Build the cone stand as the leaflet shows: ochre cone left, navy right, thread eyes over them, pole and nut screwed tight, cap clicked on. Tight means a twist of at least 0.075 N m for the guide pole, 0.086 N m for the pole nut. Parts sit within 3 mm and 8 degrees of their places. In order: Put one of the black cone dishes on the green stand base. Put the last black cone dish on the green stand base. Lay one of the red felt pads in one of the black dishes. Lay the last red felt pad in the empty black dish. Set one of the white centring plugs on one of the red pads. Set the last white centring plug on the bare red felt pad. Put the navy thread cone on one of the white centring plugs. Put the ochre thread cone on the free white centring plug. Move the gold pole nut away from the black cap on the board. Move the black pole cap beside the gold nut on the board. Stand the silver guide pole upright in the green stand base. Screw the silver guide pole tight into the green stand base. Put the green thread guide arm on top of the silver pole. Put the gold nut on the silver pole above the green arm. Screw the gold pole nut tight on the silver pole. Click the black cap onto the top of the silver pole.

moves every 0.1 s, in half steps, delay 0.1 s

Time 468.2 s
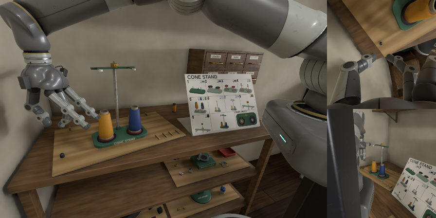C523 R413563359500600500599500489026t500475676i530625657m500523678r470625657e509470351

R498552501500502500500
R498552501
R501546502
R501538502
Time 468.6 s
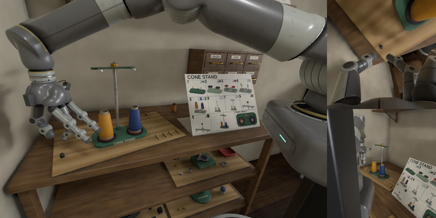C523 R413574359501600500599500488026t500475676i530625657m500523678r470625657e507475351

R500528500
R500520500
R500514500
R500508500
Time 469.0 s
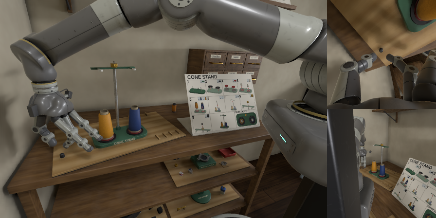C523 R413581359500600500599500488026t500475676i530625657m500523678r470625657e506479351

hold
hold
R500498500500502500500
hold
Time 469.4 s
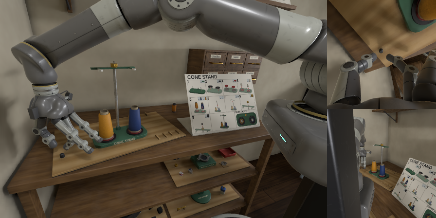C523 R413582359500600500599500488026t500475676i530625657m500523678r470625657e505479351

hold
R500518500
R500538500t500504500m500497500e495522510
R500544500t500505500m500496500e495524510
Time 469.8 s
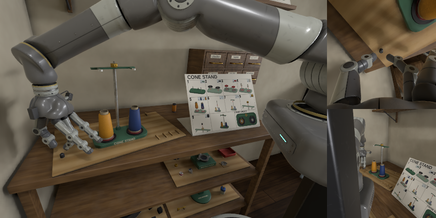C523 R413583359500600500599500487026t500475676i530625657m500523678r470625657e505480351

R500536500t500505500m500496500
R500518500t500505500m500496500
R502506499t500505500m500496500
Rt500505500m500496500
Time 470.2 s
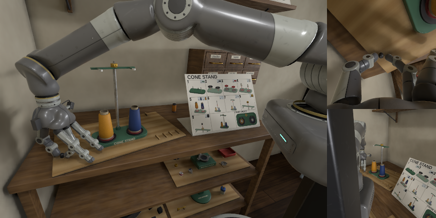C523 R413591359500600500599500487017t500480676i530625657m500520678r470625657e504484352

Rt500505500m500496500
Rt500502500m500499500
Rt500502499i500499501m500496499r500499501
R500502500t500504498i500495504m500492497r500495505
Ri500492507r500491507
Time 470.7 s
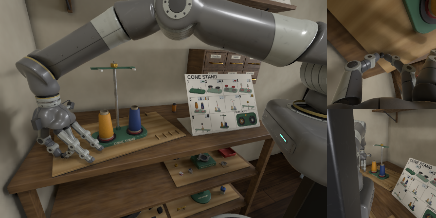C523 R413591359500600500599500487011t500483676i530624657m500517678r470625657e504484353

Rt500505498i500492507m500492497r500491507
Ri500492506r500492506
Ri500493505r500492506
Rr500492505
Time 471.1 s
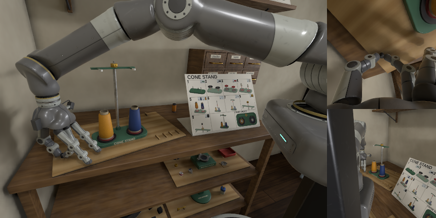C523 R413591359500600500599500487009t500483676i530614666m500516678r470615665e504484353

Ri500494504r500492505
Ri500494504r500493504
R500496500i500494504r500493504
R500470500
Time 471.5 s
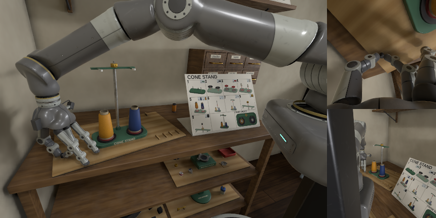C523 R413591359500600500599500487009t500483676i530608670m500516678r470605671e504484353

R500436500
R501404502
R501388502
R503382501
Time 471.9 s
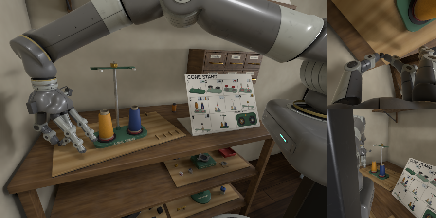C523 R413575359500600500599500487009t500483676i530605672m500516678r470601673e506477352

R503378503
R504378505
R505378507e517468500
R508380510e514474504
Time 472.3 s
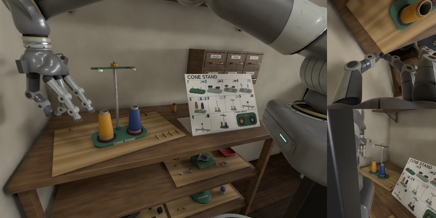C523 R414549360500600500599500487009t500483676i530605672m500516678r470601673e511465350

R509380514e513482500
R514382514
R517384519499498498500
R526388531
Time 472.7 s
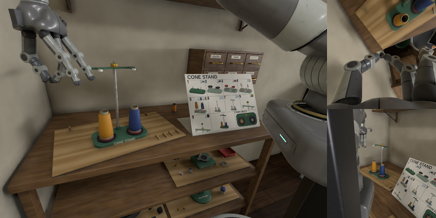C523 R416522363500600500599500487009t500483676i530605672m500516678r470601673e514460350

R537402544
R552436564
R564470579499498498500
R572490589
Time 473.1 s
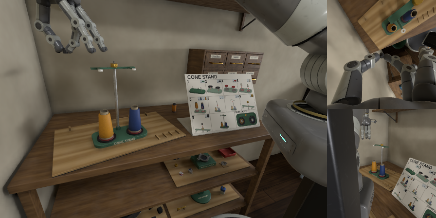C523 R426504374500600500599500488009t500483676i530605672m500516678r470601673e519452353

R575498592500498500500
R573502587500498500500
R568502580
R553504566e537478527
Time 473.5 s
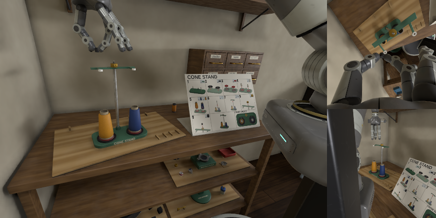C523 R441504394499600500599501490009t500483676i530605672m500516678r470601673e533439360

R538508548
R523510530499498498500
R514512516
R507512508502500499500
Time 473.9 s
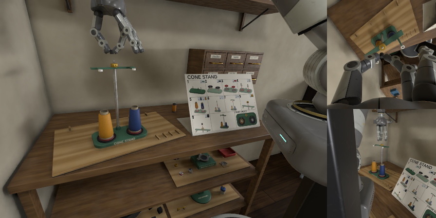C523 R449506403500600499600500491009t500483676i530605672m500516678r470601673e540436365

R503510501
R499506498
hold
hold
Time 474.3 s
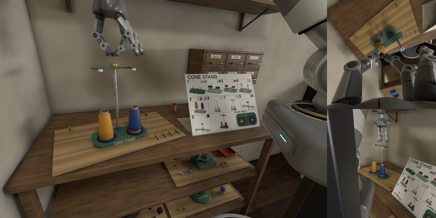C523 R450508404500600500600500490009t500483676i530605672m500516678r470601673e540435365

hold
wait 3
R499512504
R500524506
R500524506
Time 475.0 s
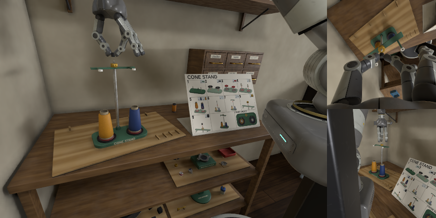C523 R449509404500600500600500490009t500483676i530605672m500516678r470601673e540436365

R499516503
R500508500
hold
hold
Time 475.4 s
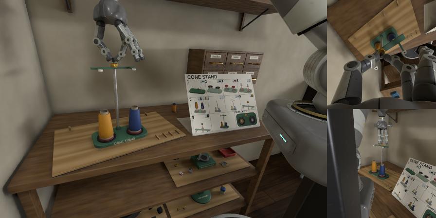C523 R449513405500600500600500490009t500483676i530605672m500516678r470601673e540436366

hold
hold
R500506500t500508498i500499500m500489496r500499500
R500512500t500510496i500498501m500486494r500497501
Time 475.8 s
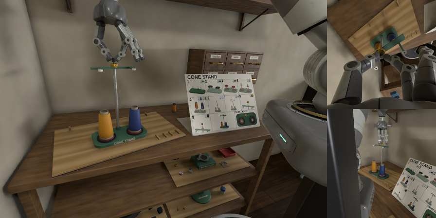C523 R449513405500600500600500490009t500483676i530605672m500516678r470601673e540436366

R499514498i500497501m500485494r500496502
R501516497i500495502r500496502
R502516499i500495502
R500512500i500494503r500497501
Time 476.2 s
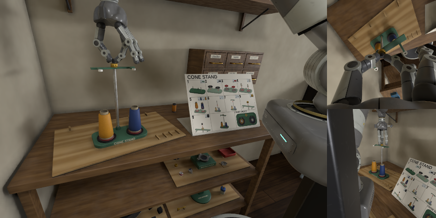C523 R449514405500600500600500490008t500484675i530602673m500516677r470597675e540436366

R499506498
R499500498
R499496498
R499492498
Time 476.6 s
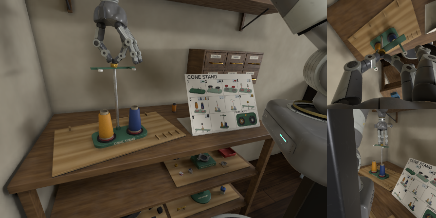C523 R449514405500600500600500490008t500484675i530596676m500515677r470594676e540436366

hold
R500494500
Ri500499500
Rt500508497
hold
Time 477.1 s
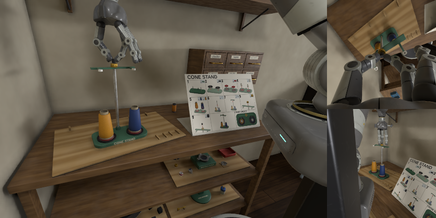C523 R449513405500600500600500490007t500485675i530595676m500515678r470594676e540436366

hold
Rt500505498i500501500m500490496r500501500
R500500500t500502499i500505498m500495498r500505498
Rm500498499
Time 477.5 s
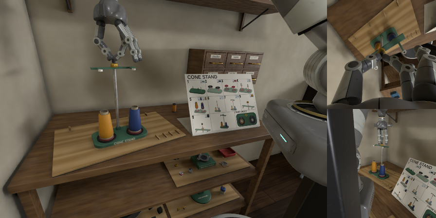C523 R449513405500600500600500490001t500487674i530595676m500511676r470595676e540436366

Rt500501500i500500499m500499500r500500499
R500504500t500499500i500497501m500501500r500497501
Rt500498500m500502500
Rt500496500i500498501m500504500r500498501
Rt500495500m500505500
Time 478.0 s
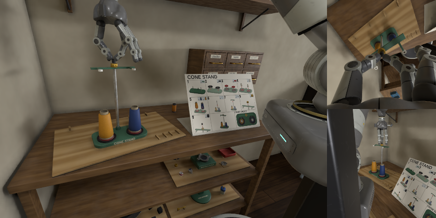C523 R449513405500600500600500490004t500486674i530596676m500513676r470595675e540436365

Rt500484501i500513493m500516501r500513494
Rt500478501i500517491m500526501r500520489
Rt500481501i500521487m500519501r500517490
Ri500518488m500510501r500516489
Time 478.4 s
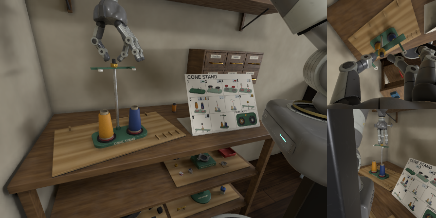C523 R449513405500600500600500490037t500470675i530608669m500531677r470609669e540436365

Ri500512491m500501501r500512491
Ri500508494r500510493
Ri500503497r500505495
Ri500504496
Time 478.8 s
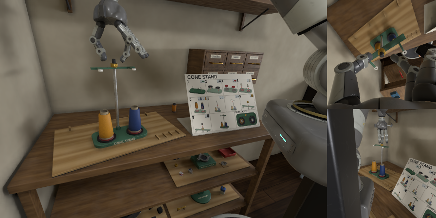C523 R449513405500600500600500490050t500462676i530621660m500536678r470623658e540436366

Ri500503497r500502498
Ri500504496
Ri500503497r500505496
Ri500505496r500504496
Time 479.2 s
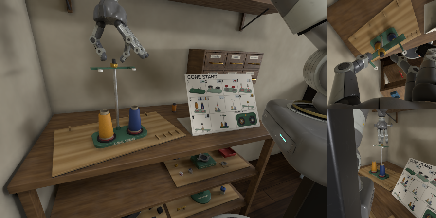C523 R449513405500600500600500490050t500462676i530621660m500536678r470622659e540436366

R500496500i500503497r500502498
R502480499i500504496
R506462498i500501499
R524454490
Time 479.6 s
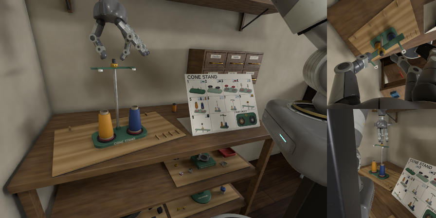C523 R450510405500600500600500490050t500462676i530624657m500536678r470625657e540436365

R544456480
R566458471
R579464464
R575470465
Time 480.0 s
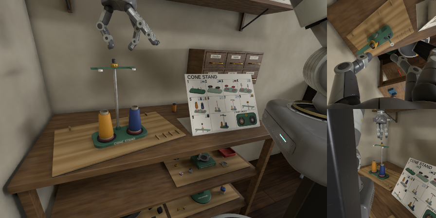C523 R461501400499600500600501490050t500462676i530625657m500536678r470625657e549428361

R562474470
R545482478
R531488485
R516494492
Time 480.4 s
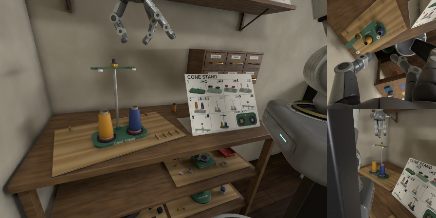C523 R473496394499600501600501490050t500462676i530625657m500536678r470625657e563420353

hold
hold
hold
hold
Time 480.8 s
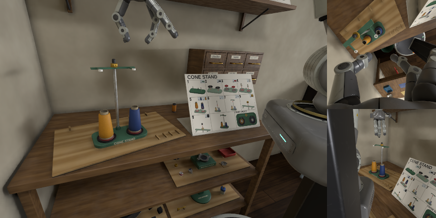C523 R474495393500600500600500490050t500462676i530625657m500536678r470625657e564419352

hold
hold
hold
hold
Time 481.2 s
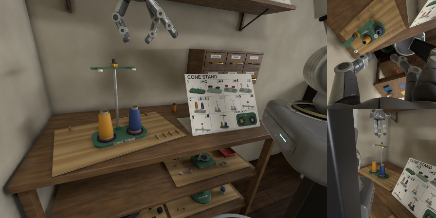C523 R474495393500600500600500490050t500462676i530625657m500536678r470625657e564419352

hold
hold
hold
hold
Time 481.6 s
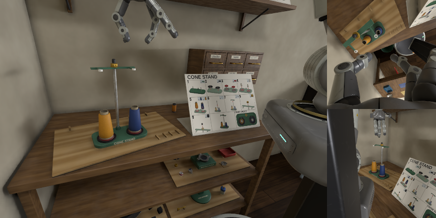C523 R474495393500600500600500490050t500462676i530625657m500536678r470625657e564419352

done
